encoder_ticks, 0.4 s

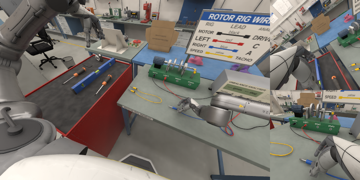R joints 59 73 -76 128 -149 48 -67, 526 -170 32, 9 49 -86, 98 -19 0, 9, tips 17 33 122, 18 69 124, 7 47 80, -10 43 72. L joints 58 79 -17 124 80 -99 52, 570 362 388, 0 0 -100, -100 0 0, 104, tips 9 10 133, 25 -112 135, 6 -113 135, -11 -113 131. Torso joints 728. Base. Camera 132 22 565, 65 19 -74, 28 -96 0
2723,2873,1178,3499,349,2597,1285,9,17,33,122,18,69,124,7,47,80,-10,43,72,2704,2951,1851,3453,2963,926,2643,104,9,10,133,25,-112,135,6,-113,135,-11,-113,131,728,0,0,2048

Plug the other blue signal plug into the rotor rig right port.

2687,2824,1181,3475,297,2617,1304,9,17,32,122,18,69,124,7,47,80,-10,43,72,2704,2951,1852,3454,2964,927,2644,104,9,10,133,25,-112,135,6,-113,135,-11,-113,131,728,0,0,2048
